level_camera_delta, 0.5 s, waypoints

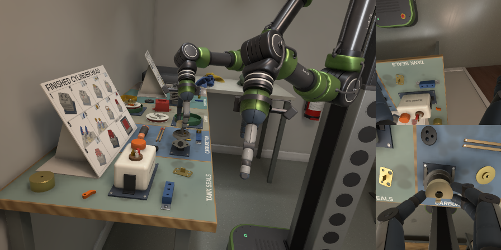R 11 309 885, -1 100 1, -15 -1 99, 40, tips 0 -29 146, 12 29 147, -12 28 147. L 151 250 514, 0 100 0, -24 0 -97, 126, tips 0 103 127, 12 -103 129, -12 -103 128. Base. Camera 426, 3 34 94, 100 -9 0

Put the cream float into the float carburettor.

R499507500500500500485t500507499i500494499m500494499 L500500500500500500500t500500500i500500500m500501500 B500500500
